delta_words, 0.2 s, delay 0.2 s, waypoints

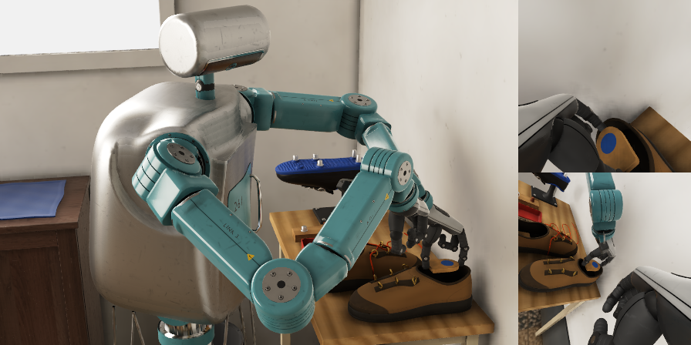R 263 578 1209, 0 100 0, 67 0 74, 4, tips 18 33 107, 18 61 108, 6 43 74. L 392 707 1426, 0 100 -1, -99 0 -14, 44, tips 15 -7 125, 15 -86 126, 6 -45 63. Base. Camera 817, -1 32 95, 100 2 0

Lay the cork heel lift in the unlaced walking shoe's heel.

R away 1 tipaway 0 open 1t500500500i499499500m500500500 L down 40 tipaway 0 close 15t500496500i500504500m500500500 B500501500
